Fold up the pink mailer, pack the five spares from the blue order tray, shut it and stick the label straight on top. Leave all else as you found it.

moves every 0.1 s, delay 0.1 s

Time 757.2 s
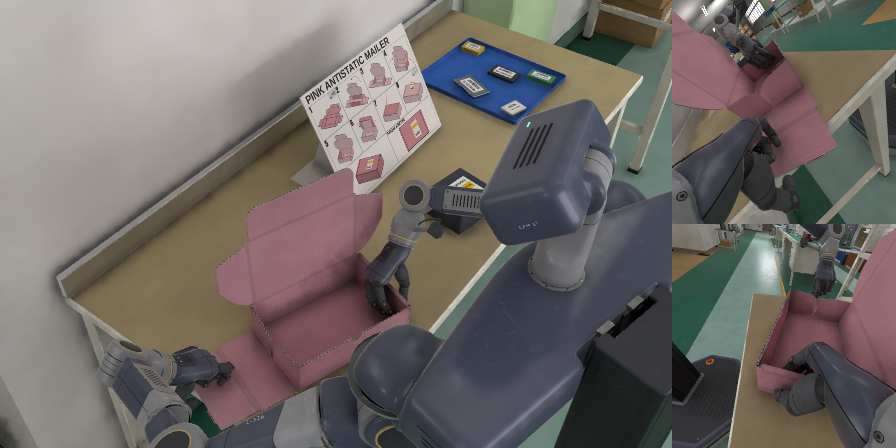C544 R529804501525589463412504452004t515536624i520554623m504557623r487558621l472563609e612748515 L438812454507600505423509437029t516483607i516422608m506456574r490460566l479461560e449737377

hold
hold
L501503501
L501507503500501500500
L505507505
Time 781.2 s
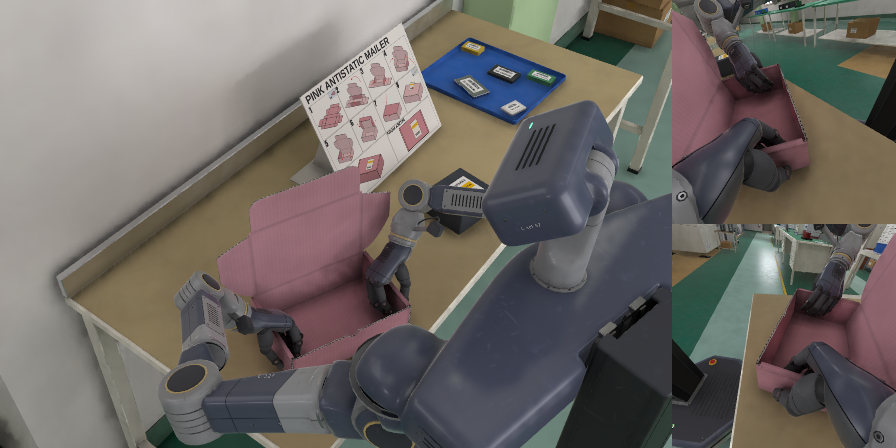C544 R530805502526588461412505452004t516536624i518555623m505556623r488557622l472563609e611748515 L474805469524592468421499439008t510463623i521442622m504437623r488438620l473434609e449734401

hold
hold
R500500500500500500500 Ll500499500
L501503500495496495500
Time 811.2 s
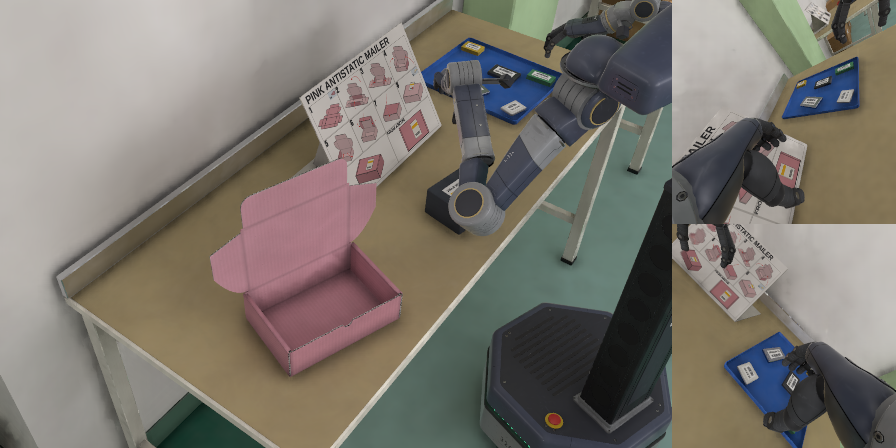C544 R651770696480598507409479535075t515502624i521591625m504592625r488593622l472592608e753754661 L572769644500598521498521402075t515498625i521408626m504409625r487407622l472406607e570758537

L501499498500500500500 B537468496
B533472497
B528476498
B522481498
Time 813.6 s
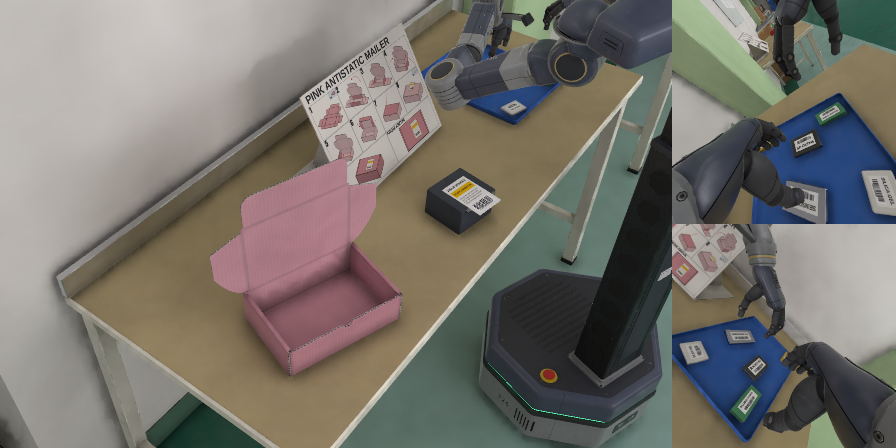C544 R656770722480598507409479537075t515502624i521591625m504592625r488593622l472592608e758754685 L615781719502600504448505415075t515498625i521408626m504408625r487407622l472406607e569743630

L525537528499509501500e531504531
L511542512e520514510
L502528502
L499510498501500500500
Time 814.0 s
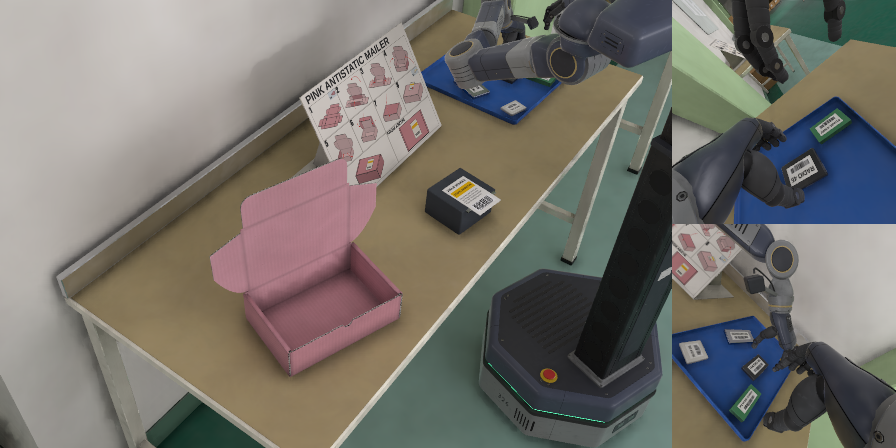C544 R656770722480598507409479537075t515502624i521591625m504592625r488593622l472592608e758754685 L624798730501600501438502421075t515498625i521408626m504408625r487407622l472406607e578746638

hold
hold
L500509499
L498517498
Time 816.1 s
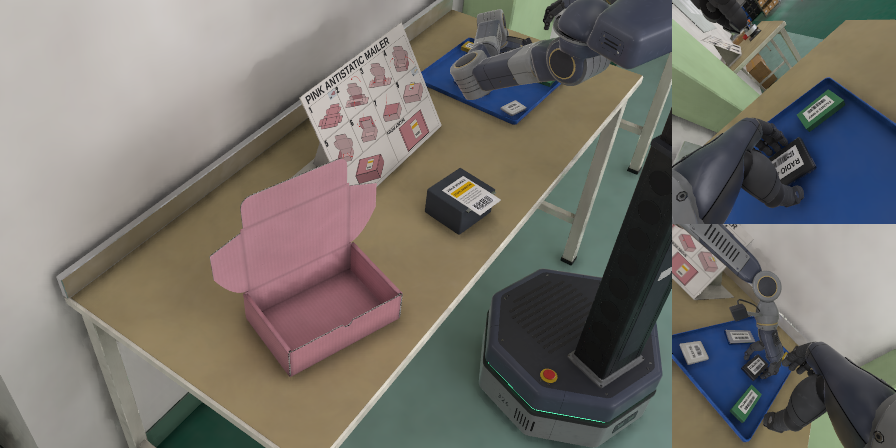C544 R656770722480598507409479537075t515502624i521591625m504592625r488593622l472592608e758754685 L624808730501600502438502422060t515495624i521418626m504421625r487420622l472419609e581751637

Lt500493500i500505500m500505500r500505500l500504500
Li500505500m500505500r500505500l500505500
Lt500493501i500506500m500505500r500505500l500505500
Lt500498501i500506500m500500499r500505500l500505500
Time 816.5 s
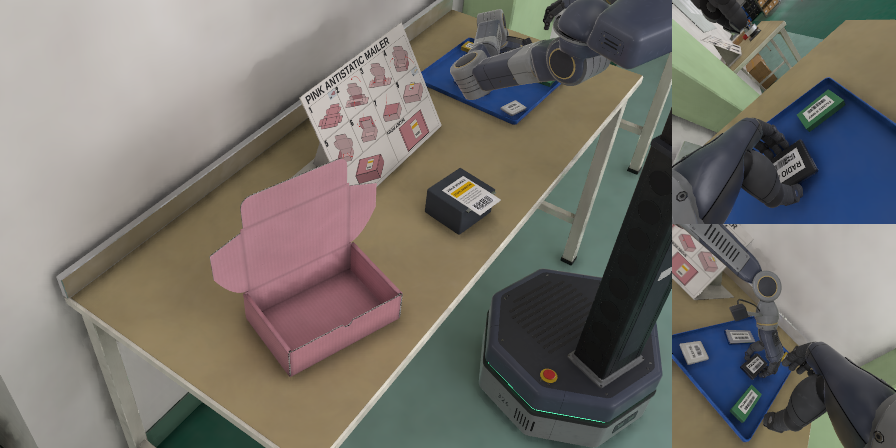C544 R656770722480598507409479537075t515502624i521591625m504592625r488593622l472592608e758754685 L624808730501600502438502422053t515493624i521425626m504426626r487426622l472426609e581751637

Li500506499r501500500l500505500
Lt500494500i500502500m500502500r500501500
Lt500486499i500504499m500504500r500502500
Lt501479498i500508498m500506499r500502499
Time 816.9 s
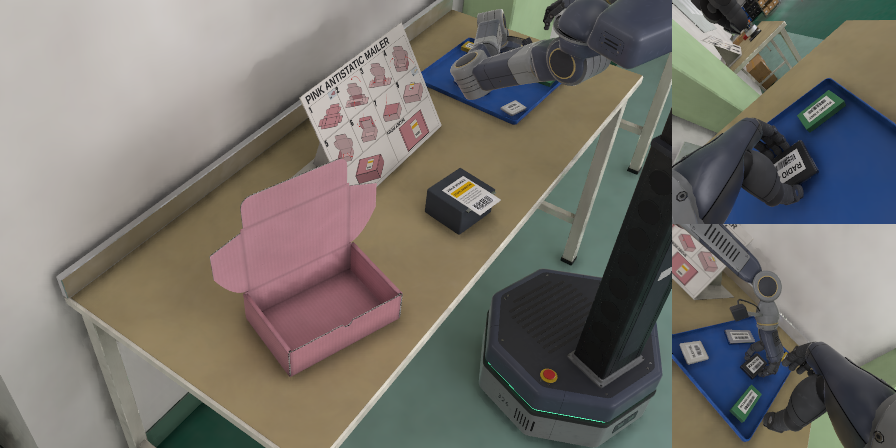C544 R656770722480598507409479537075t515502624i521591625m504592625r488593622l472592608e758754685 L624808730501600502438502422052t515493625i521426626m504427625r487427622l472431609e581751637

Lt501479498r500503499
Lt501479498i499510498m500506499
Lr500502500
Lt500479498
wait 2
Rt500498500i500503500m500502500r500502500l500503499 L500479498e493491501
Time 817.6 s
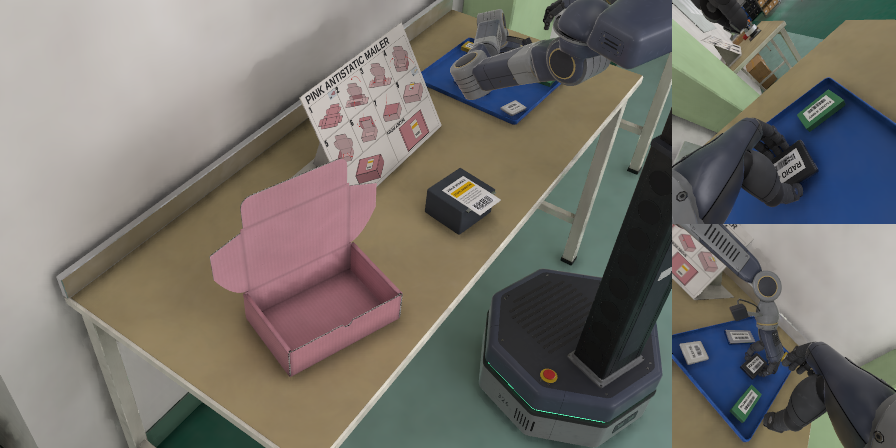C544 R656770722480598507409479537075t515502624i521591625m504592625r488593622l472592608e758754685 L624808730501600502438502422050t515492624i521427625m504427626r487427622l472431609e581751637

L498458496501499499500e485484499
Rt500498500m500502500l500503499 L489452486502496499500
R495500497500498500500 L479459472502492499500
R470506495500488497500 L468468461503489499500
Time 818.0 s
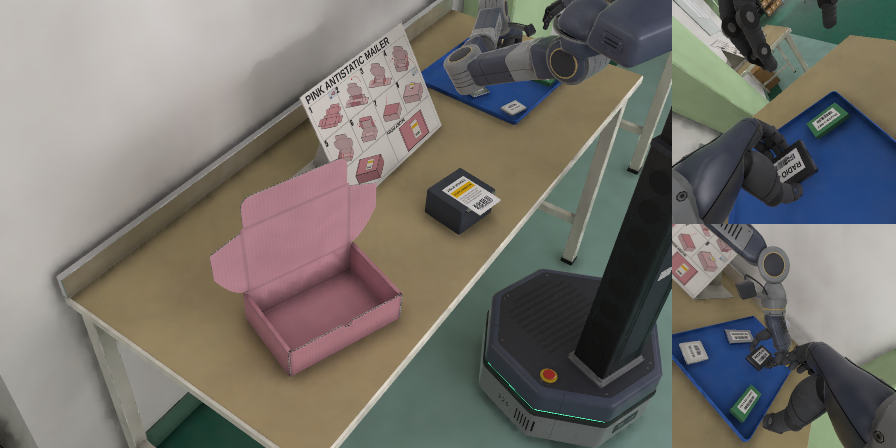C544 R656770722480598507409479536079t515500624i521594625m504594625r488595622l472595607e757754686 L621792726502600504441504419050t515492624i521427625m504427626r487427622l472431609e572747630

R443512493501477494500 L462478454503486498500e473510446
R429515492501471493500 L459483452503485498500e479512441
R428515492501470494500 L460483451503485498500e486513439
R429515492500471494500 L461482450504485498500e494513438
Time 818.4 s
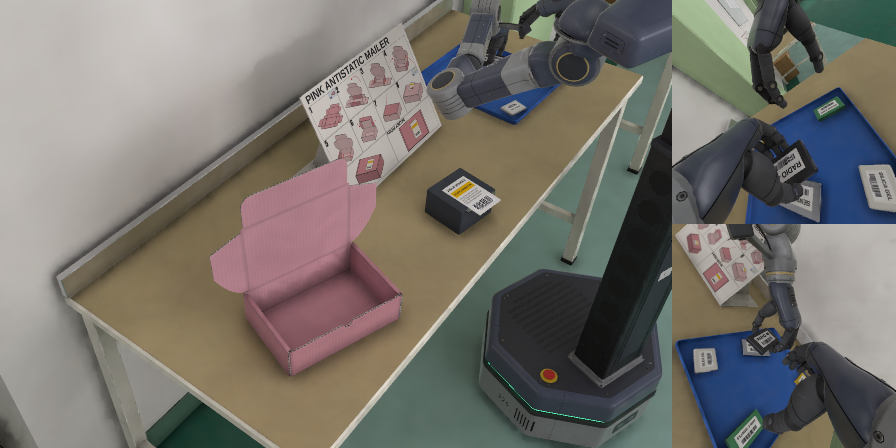C544 R632775719487599502401487503080t515499624i521594625m504594625r488595622l472596607e734746708 L605782707503599510459510409050t515492624i521427625m504427626r487427622l472431609e563752605

R431515491501472495500 L461482450504485499500e500511439
R437520491501474495500 L462483451503486499500
R445528493501477496500 L463483452503486498500t499480498i500510498m501507498r501503499
R464538495500485498500 L462483452503486498500
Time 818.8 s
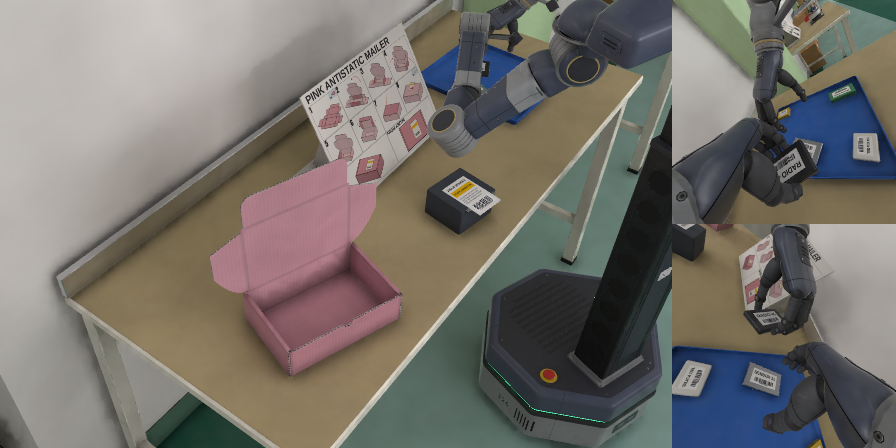C544 R601786715498600499409497459080t515499624i521594625m504594625r488595622l472596607e700741715 L586774683502598518483518403050t515492624i521427625m504427626r487427622l472431609e567757578

R485543498500493500500e475511489 L464484454503486499500e519503451
R498531500 L478489470501491499500
L493496489
hold
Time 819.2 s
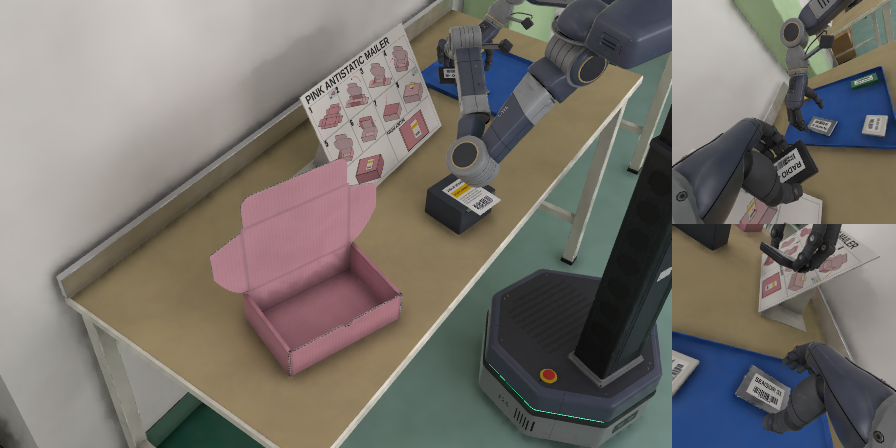C544 R596798714498600499412498453080t515499624i521594625m504594625r488595622l472596607e694744712 L576769670501598521497521402050t515492624i521427625m504427625r488427622l472431609e573758564

R501500501
hold
hold
L502498498
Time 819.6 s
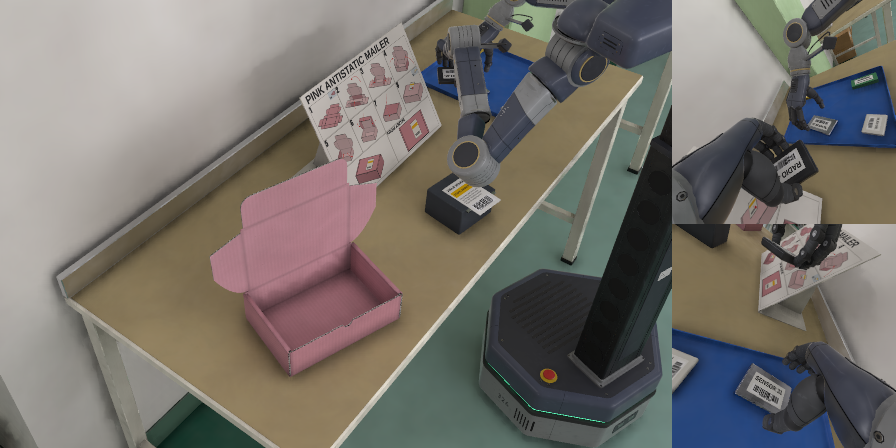C544 R596798714498600499411497454080t515499624i521594625m504594625r488595622l472596607e694744712 L576770670501598521497521402050t515492624i521427625m504427625r488427622l472431609e572758564

R502499499
R502499499
hold
hold
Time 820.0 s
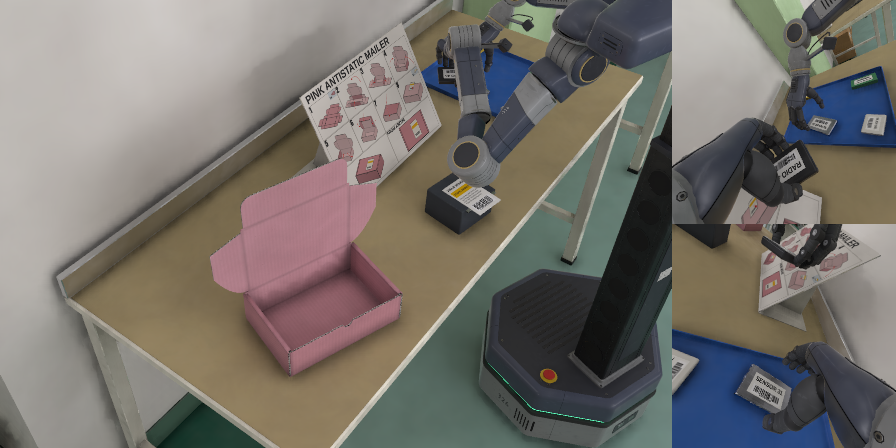C544 R596798714498600499411497454080t515499624i521594625m504594625r488595622l472596607e694744712 L576769670501598521497521402050t515492624i521427625m504427625r488427622l472431609e572758564

R502507497
R503516495500499500500
R503518495
R502516497
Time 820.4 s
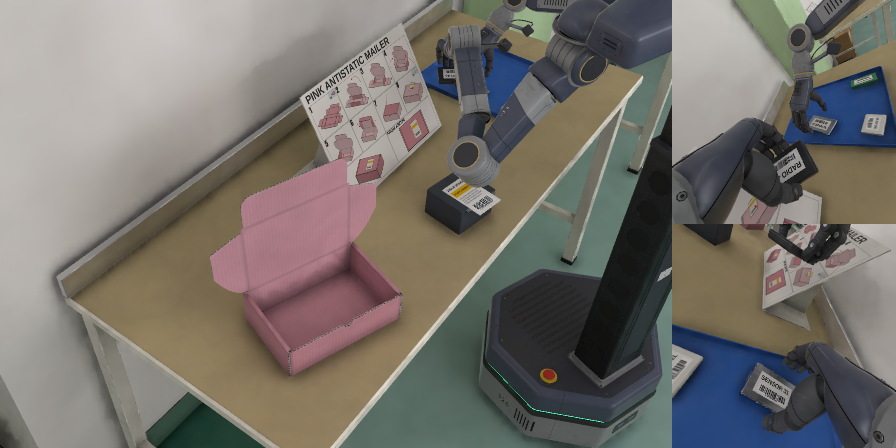C544 R597803713498600499412497453080t515499624i521594625m504594625r488595622l472596607e694747710 L576769670501598521497521402050t515492624i521427625m504427625r488427622l472431609e572758564

R502514499
R502511500
R502506499
R501501499
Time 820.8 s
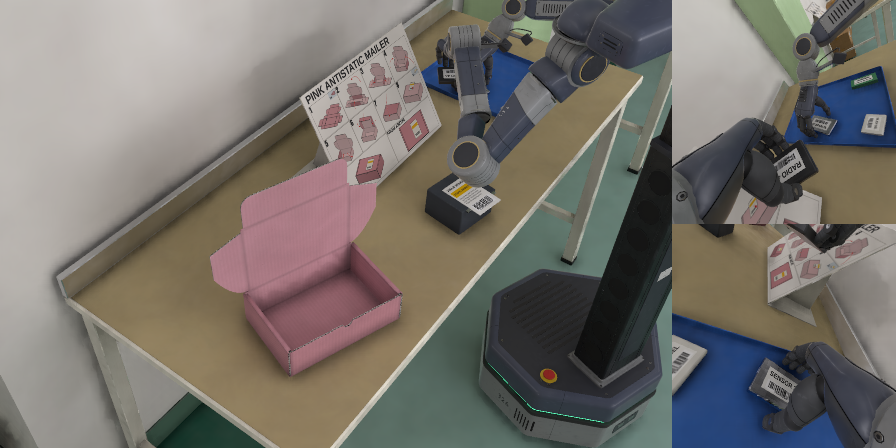C544 R597808712498600499412498453080t515499624i521594625m504594625r488595622l472596607e694749709 L576769670501598521497521402050t515492624i521427625m504427625r488427622l472431609e572758564

hold
hold
Rt500506500i500494500m500495500r500496500l500496502
hold
Rt500506500i500494500m500495500r500496500l500496502
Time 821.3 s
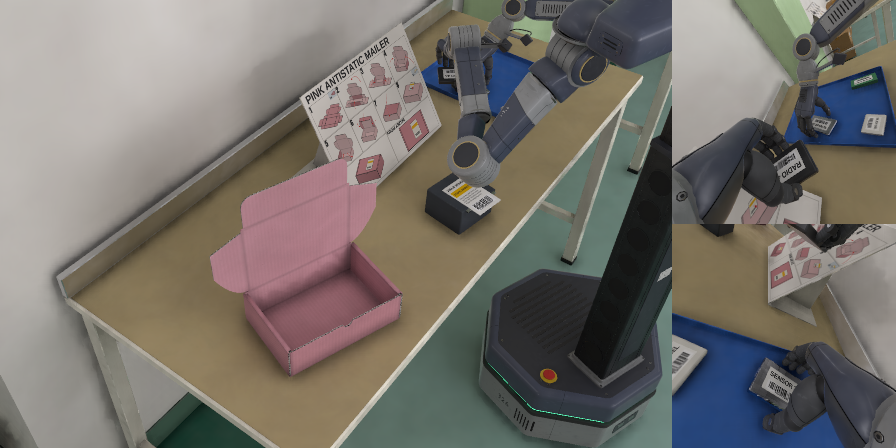C544 R597808713498600499412498453074t515501624i521589625m504591625r488592622l472593608e694749709 L576769670501598521497521402050t515492624i521427625m504427625r488427622l472431609e572758564

Rt500507500i500494500m500495500r500496500l500496501
Rt500507500i500494500m500495500r500496500l500495501
Rt500507500i500494500m500495500r500496500l500496500
Rt500507500i500495500m500495500r500496500l500500499
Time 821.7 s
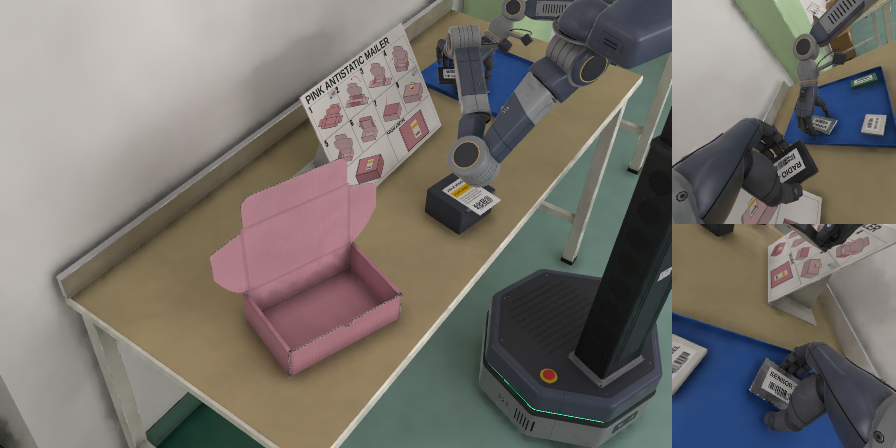C544 R597808713498600499412498453062t515505624i521582625m504584625r488586622l473583611e694749709 L576769670501598521497521402050t515492624i521427625m504427625r488427622l472431609e572758564

Rt500507501i500495500m500495500r500496500
Rt500507501i500495500m500495500r500495500l499503498
Rt500502500i501500500m500495500r500495500l499503498
Rt500501500m500498500r500495500l499503498
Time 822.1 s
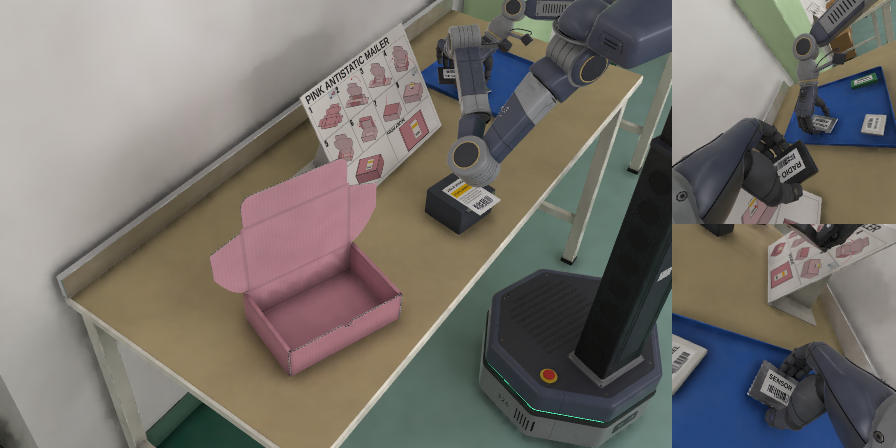C544 R597808713498600499412498453058t515506624i521579625m504579626r488581622l474582611e694749709 L576769670501598521497521402050t515492624i521427625m504427625r488427622l472431609e572758564

Rt501507500i500497500r500493500l499495498
Rt501515499i499493499m500498499l499494498
Rt501521499i499491499m500496499r500498499 Lt500479498i500509499m500508497r500502500
Rr500498499
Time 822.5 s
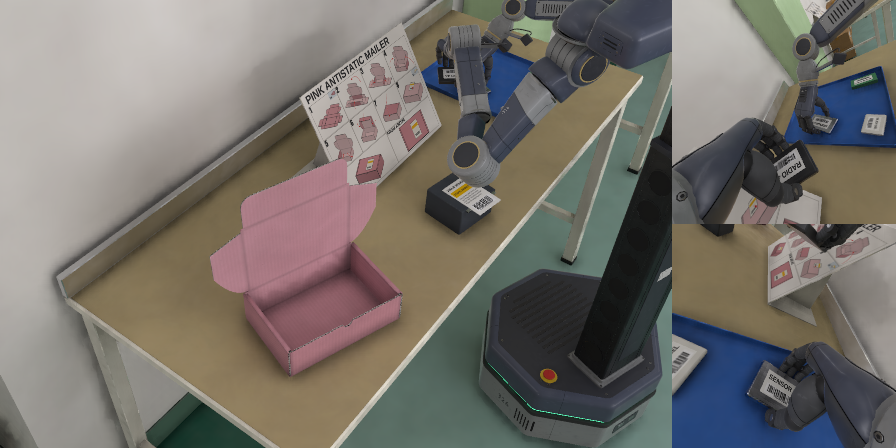C544 R597808713498600499412498453056t515507624i521578625m504578625r487578622l473576609e694749709 L576769670501598521497521402050t515492624i521427625m504427625r488427622l472431609e572758564

Rt501521498i500491499m500495499l500498500
Rr500498500
Rt500520498i500490499
hold
R501489499
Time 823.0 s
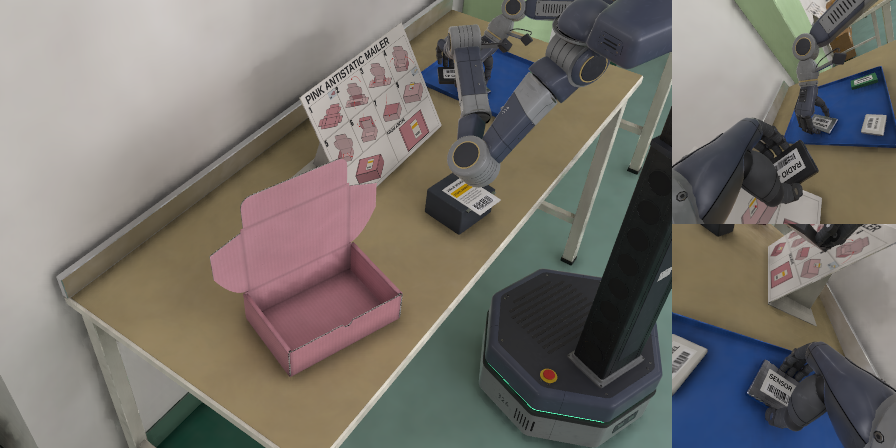C544 R597808712499600499412498453055t515508624i521578625m504578625r487579622l473574609e694749709 L576769670501598521497521402050t515492624i521427626m504427625r488427622l472431609e572758564

R501468499e504487509
R509454501500503501500e516483513
R524453503500509502500e534489512
R540461505500516504500e552498506
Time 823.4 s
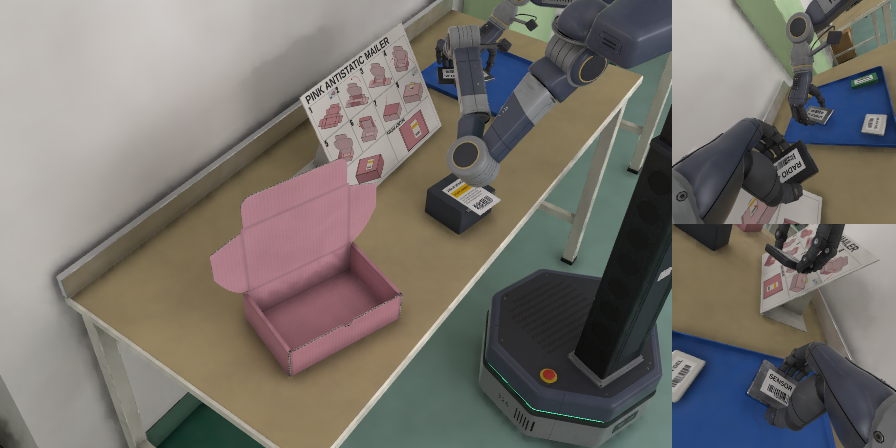C544 R604790714496600500408496461055t515508624i521578625m504579625r487579622l473574609e702744713 L576769670501598521497521402050t515492624i521427626m504427625r488427622l472431609e572758564

R552471506500521505500
R558477507499524505500
R560478507499525505500
R560478506499524505500e562510471
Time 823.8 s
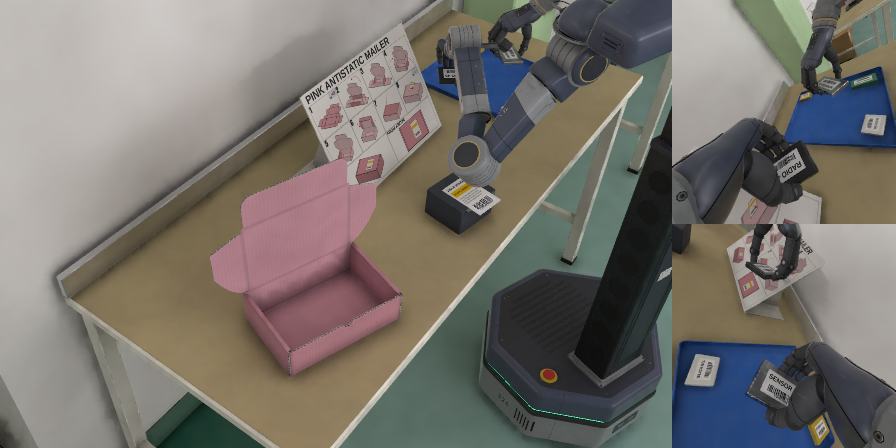C544 R625780717488599502401489492055t515508624i521578625m504579625r487579622l473574609e731748708 L576769670501598521497521402050t515492624i521427626m504427625r488427622l472431609e572758564

R559478506499524505500e556509465
R559479507499525505500e550509458
R559479507499525505500t499520498
R546484505500519503500
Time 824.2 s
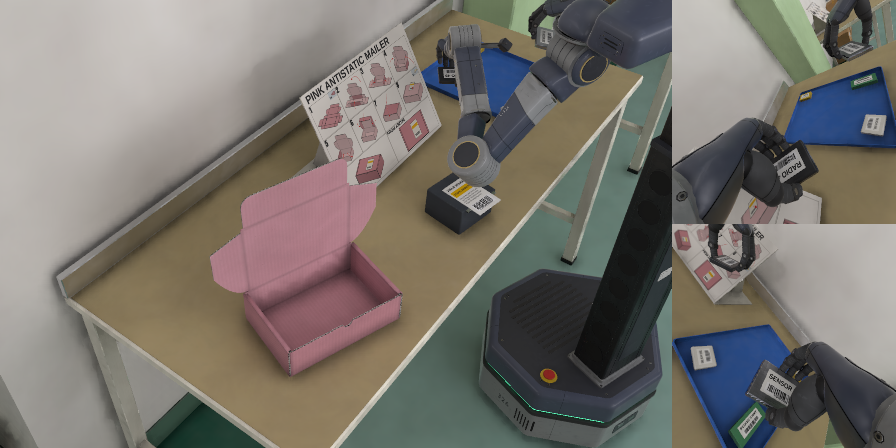C544 R650771721481598506407480529055t515508624i521578625m504579625r487579622l473574609e755753690 L576769670501598521497521402050t515492624i521427626m504427625r488427622l472431609e572758564

R522492502
R504499501
R499501501500500499500
hold
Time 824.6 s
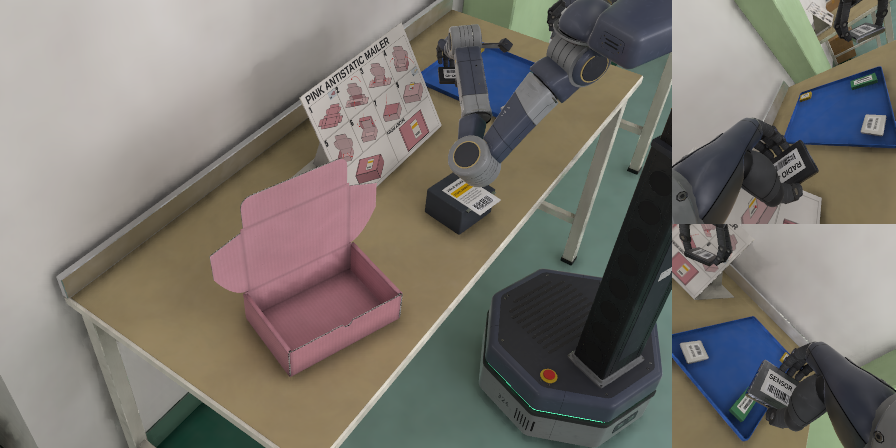C544 R656769722481598508409479537055t514508624i521578625m504579625r487579622l473574609e758754686 L576769670501598520497520402050t515492624i521427626m504427625r488427622l472431609e572758564

R501499498
B499501500
B494504500
B488509500
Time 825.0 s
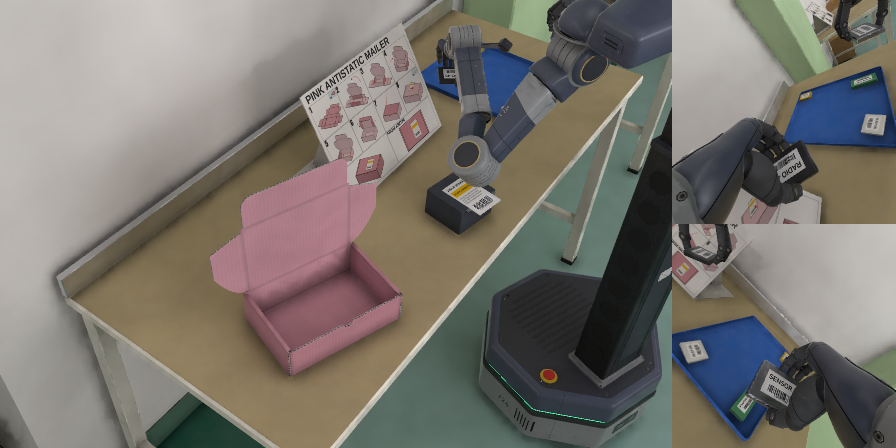C544 R656769721481598508409479537055t514508624i521578625m504579625r487579622l473574609e758754684 L576769669501598520497520402050t515492624i521427626m504427625r488427622l472431609e572758563

B482515500
B477520500
B471524500
B466527500
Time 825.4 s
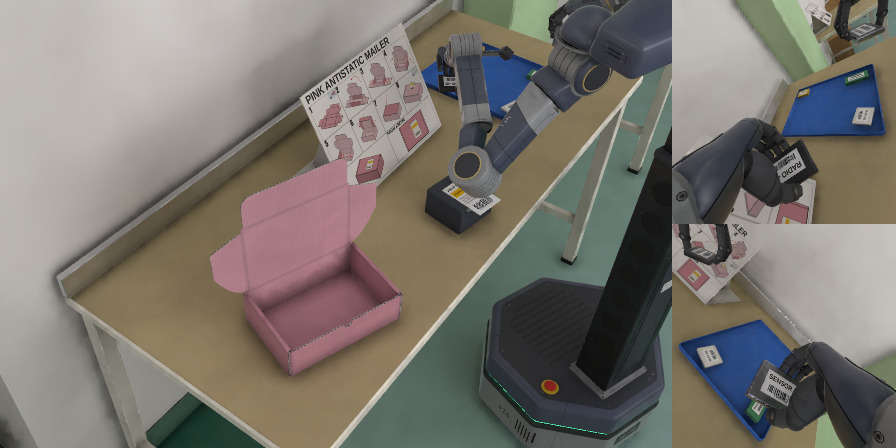C544 R655769708481598508409479536055t514508624i521578625m504579625r487579622l473574609e756754672 L575769656501598520497520402050t515492624i521427626m504427625r488427622l472431609e571758550

B461531500
B457534500
B453537500
B450540500
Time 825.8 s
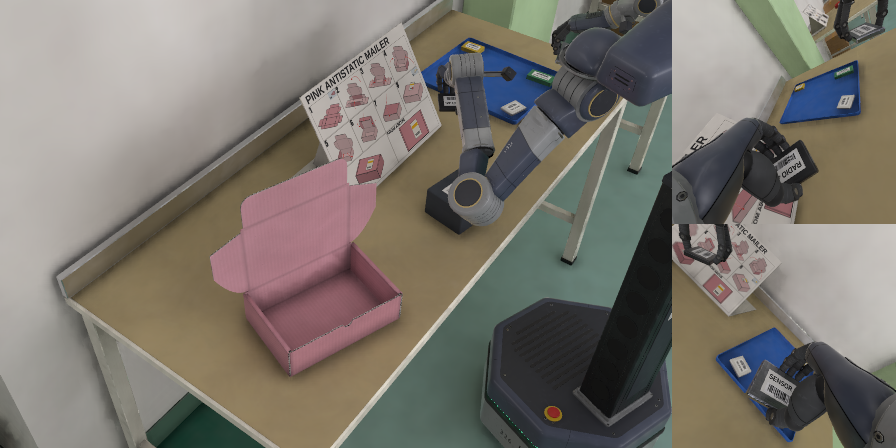C544 R652769685481598508409479536055t514508624i521578625m504579625r487579622l473574609e754754648 L573769633501598520497520402050t515492624i521427626m504427625r488427622l472431609e569758527

B448542500
B447544500
B446544501
B445545501
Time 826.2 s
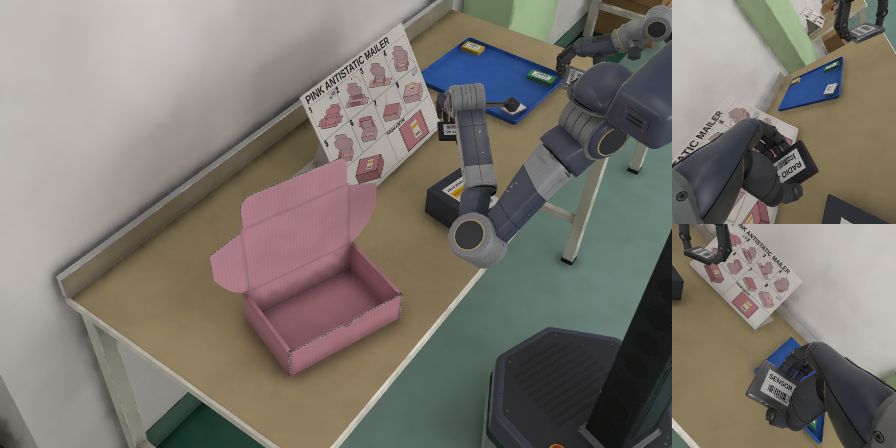C544 R649769655481598508409479536055t514508624i521578625m504579625r487579622l473574609e751754618 L569769603501598521497521402050t515492624i521427626m504427625r488427622l472431609e565758497

B445544500
B446544500
B448542500
B450540500
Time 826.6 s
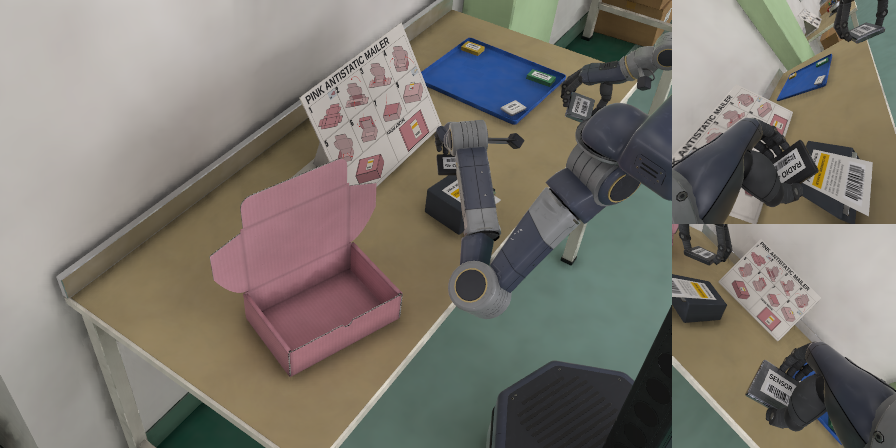C544 R646769624481598508409479536055t514508624i521578625m504579625r487579622l473574609e747754588 L566769572501598521497521402050t515492624i521427626m504427625r488427622l472431609e562758467

B453538500
B457535500
B461531500
B465527500
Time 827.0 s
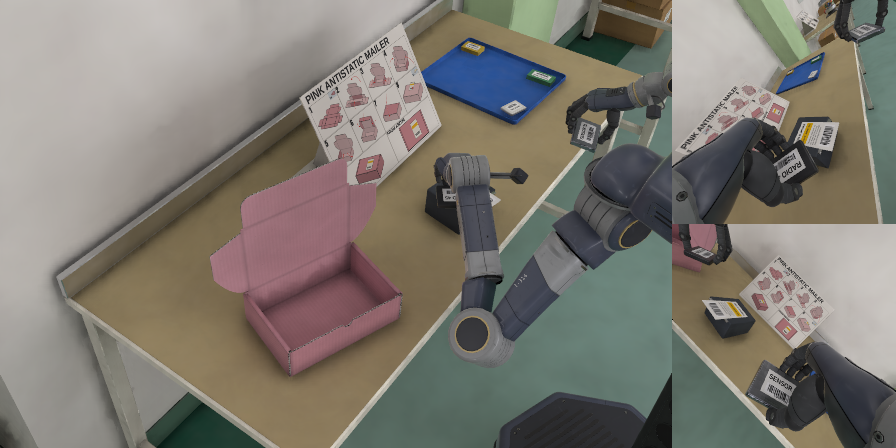C544 R643769600481598508409479536055t514508624i521578625m504579625r487579622l473574609e745753564 L563769548501598521497521402050t515492624i521427626m504427625r488427622l472431609e560758442

B471524500
B476520500
B482515500
B488510500
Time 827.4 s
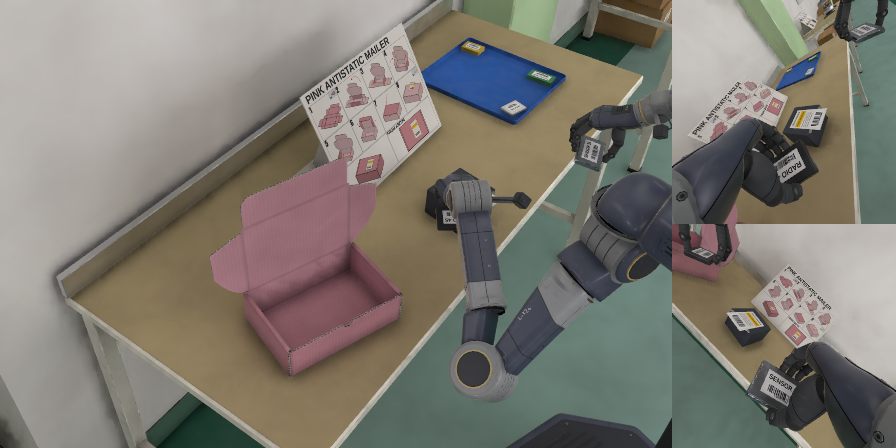C544 R641769586481598508409479536055t514508624i521578625m504579625r487579622l473574609e743753550 L562769534501598521497521402050t515492624i521427626m504427625r488427622l472431609e558758428

B494505500
Lt501479498 B498503500
B499508500
B498517500
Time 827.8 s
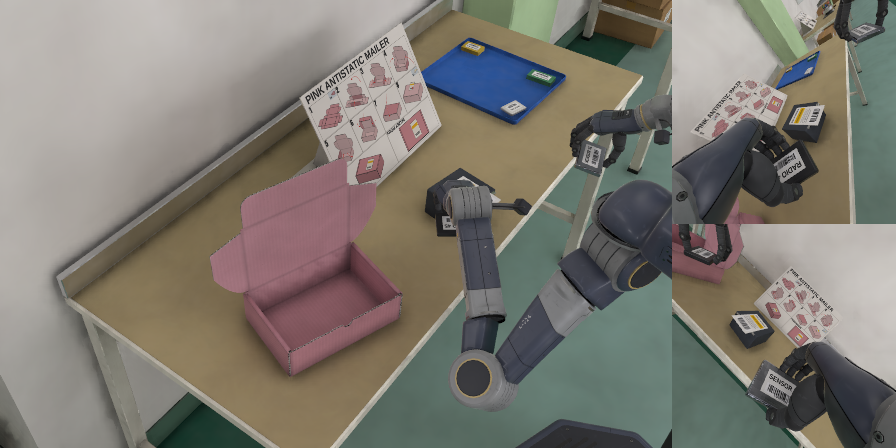C544 R641769584481598508409479536055t514508624i521578625m504579625r487579622l473574609e742753547 L561769532501598520497520402050t516492624i521427626m504427625r488427622l472431609e557758425

R499498497500500500500 B497525500
B497533501
B496541501
B495548501
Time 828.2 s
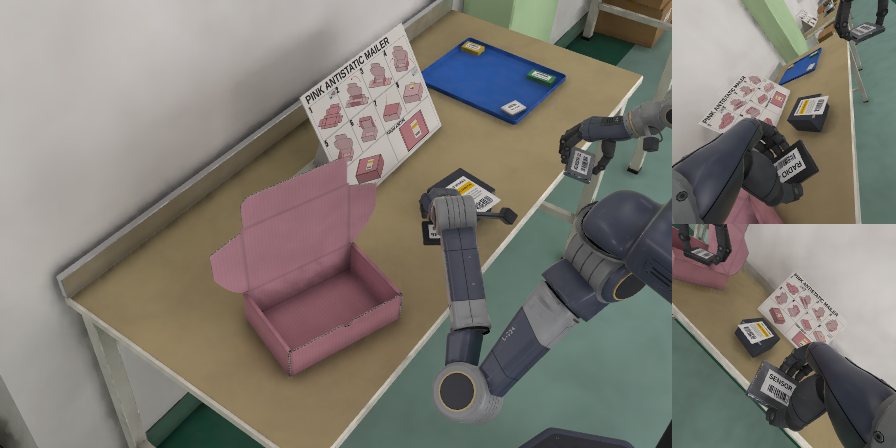C544 R630769575481598508409479536055t514508624i521578625m504579625r487579622l473574609e731753538 L550769522501598521497521402050t516492624i521427626m504427625r488427622l472431609e546758416

B494553500
B493558500
B493563501
B492566501
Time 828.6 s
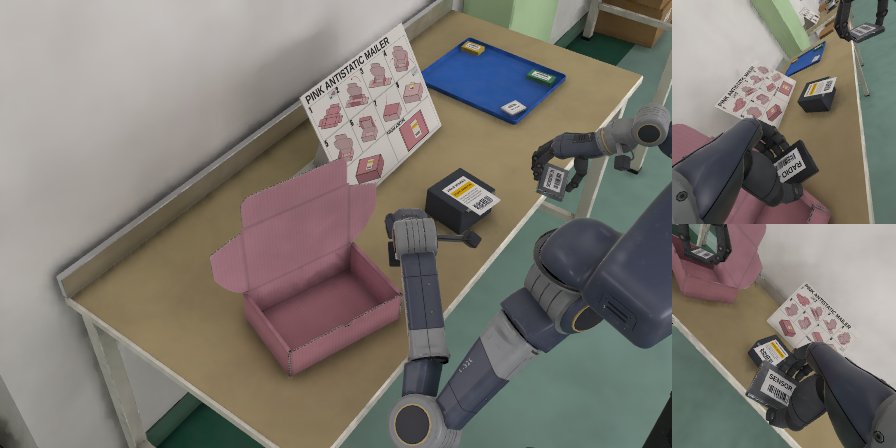C544 R610769559481598508409479536055t514508624i521578625m504579625r487579622l473574609e712754522 L531769506501598520497520402050t516492624i521427626m504427625r488427622l472431609e527758400

B492568501
B492569501
B493569501
B493568500
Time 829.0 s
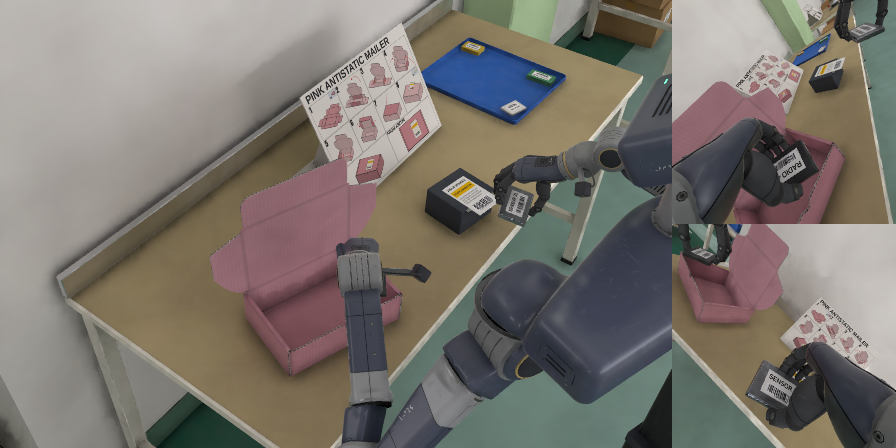C544 R583769536481598508409479536055t514508624i521578625m504579625r487579622l473574609e688754503 L504769484501598521497521402050t516492624i521427626m504427625r488427622l472431609e504758380

B493566500
B493563501
B493558501
B494553501
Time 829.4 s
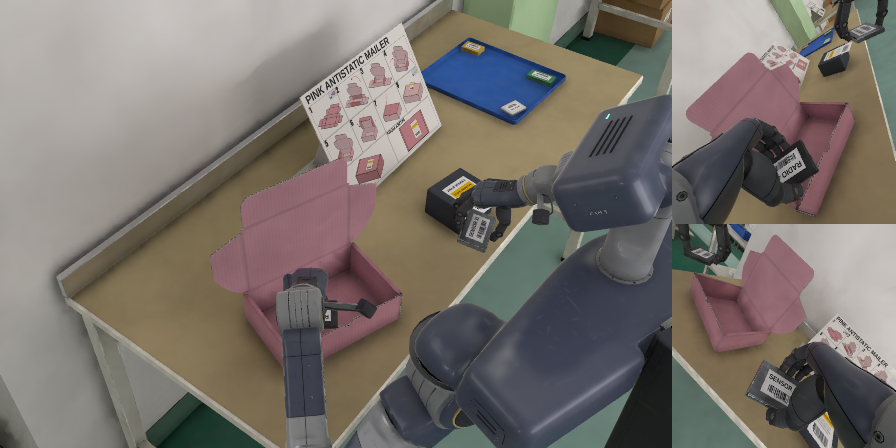C544 R564769521481598508409480536055t514508624i521578625m504579625r487579622l473574609e667753485 L485769468501598521498521402050t516492624i521427626m504427625r488427622l472431609e482758362

R502500500 B495548500
Rt499520498r501497499 B495541500
Lt499479498 B496534500
B497526501
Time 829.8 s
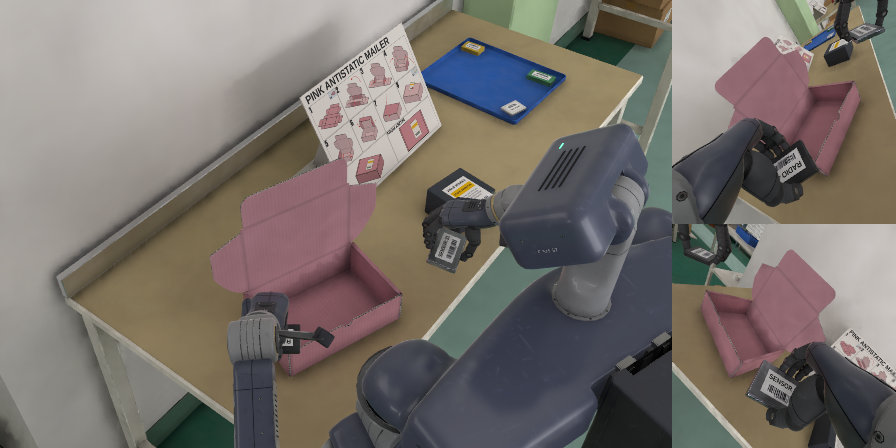C544 R550769509481598508409480536055t514508624i521578625m504579625r488579621l473574609e652754473 L470769456501598521498521402050t516492624i521427626m504427625r488427622l472431609e468758350

L503499500500500501500 B498518501
B499509500
hold
hold
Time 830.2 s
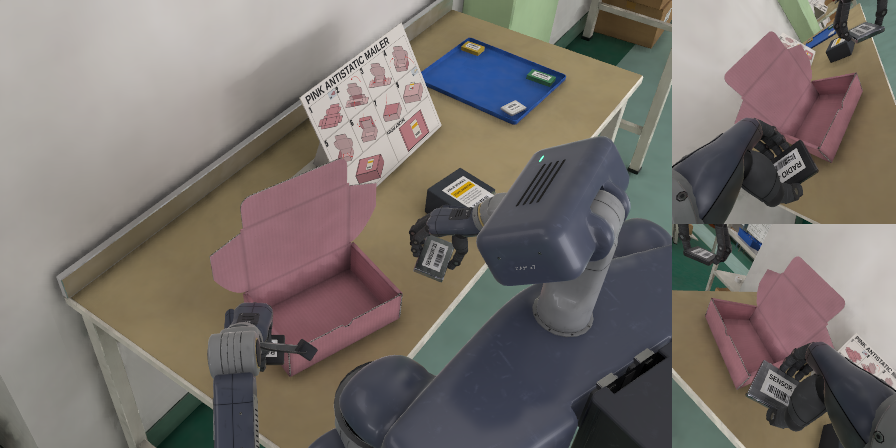C544 R546769506481598508409480535055t514508624i521578625m504579625r488579621l473574609e648754470 L467769453501598521498521402050t515492624i521427626m504427625r488427622l472431609e464758347

hold
L500499499
hold
hold
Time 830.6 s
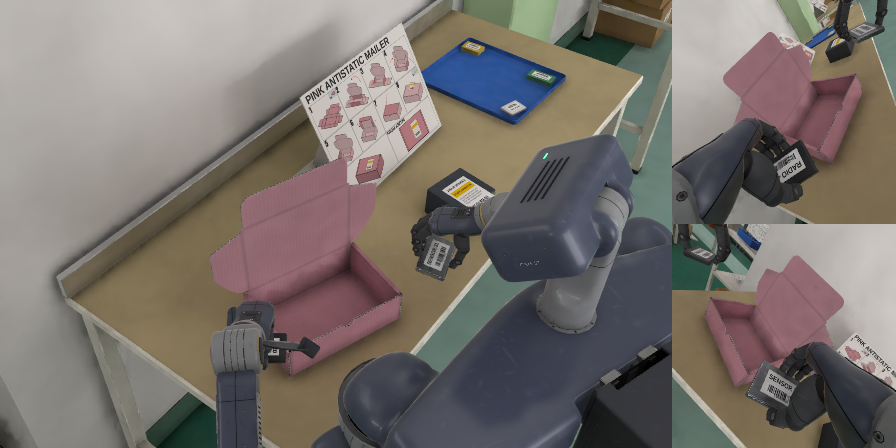C544 R546769506481598508409479536055t514508624i521578625m504579625r488579621l473574609e649754470 L467769453500598521498521402050t515492624i521427626m504427625r488427622l472431609e464758347

hold
hold
L509504525497490499500
L517510550494480498500
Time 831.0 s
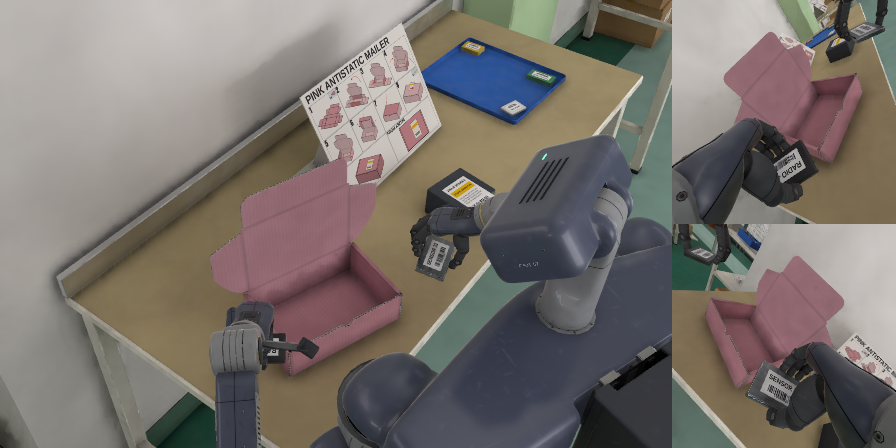C544 R546769506481598508409479535055t514508624i521578625m504579625r488579621l473574609e648754470 L468770457500598519503519402050t515492624i521427626m504427625r488427622l472431609e462758352

L522512561493476498500e479493581
L522511562493475499500e488489585
Rt501520498i500490498r500498500 L522513561494475499500e502489586
L522519560494476499500e515490582
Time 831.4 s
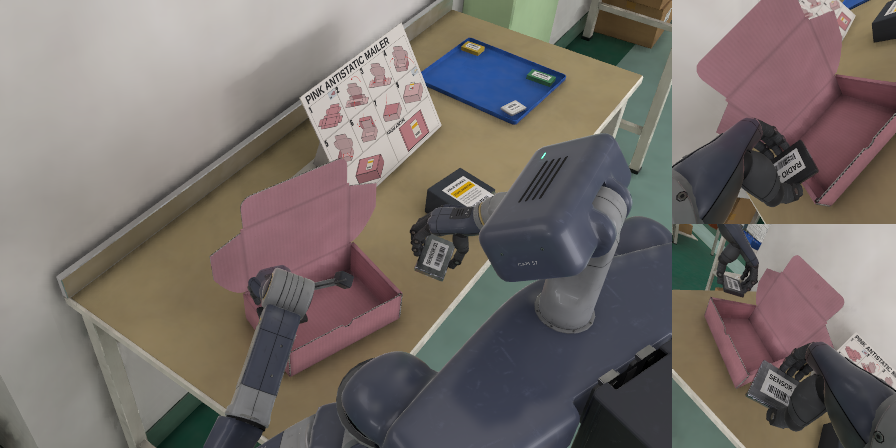C544 R546769506481598508409480536055t514508624i521578625m504579625r488579621l473574609e648753470 L476776483499600507538507408050t515492624i521427626m504427625r488427622l472431609e457754388

L518529549496480500500e521495561
L510541526498489500500e519507526
L503549507500496500500e514516500
L500552499e512519490
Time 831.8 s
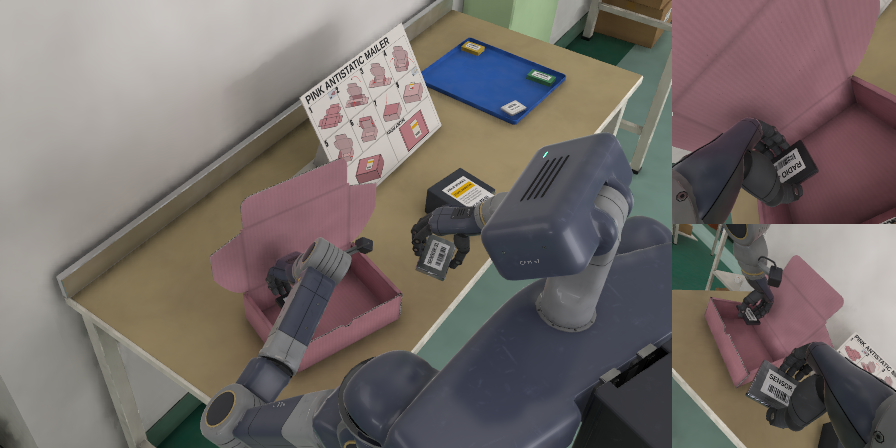C544 R547769506481598507409479536055t514508624i521578625m504579625r488580622l473574609e649754470 L481793497499600501555502416050t515492624i521427626m504427625r488427622l472431609e464756402

L499546498e510515491
L500532499
L500518499
hold
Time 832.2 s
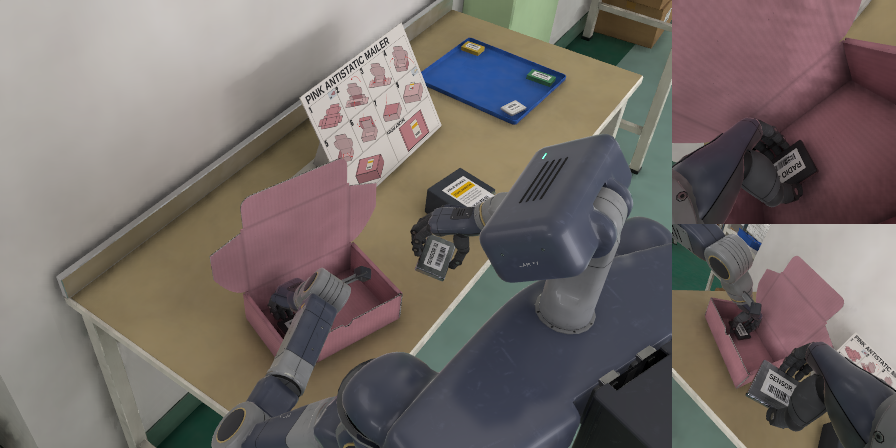C544 R546769506481598508409479536055t514508624i521578625m504579625r488580622l473574609e649754470 L481808497499600502555502417050t515492624i521427626m504427625r488427622l472431609e467761400

hold
L500499499
hold
Lt500489499i500505499m500504499r500501500
Lt500499500i500501500m500501500r500501500
Lt500501500i500499500m500499500r500499500l500498500
Lt500502500i500497500m500497500r500497500l500497500
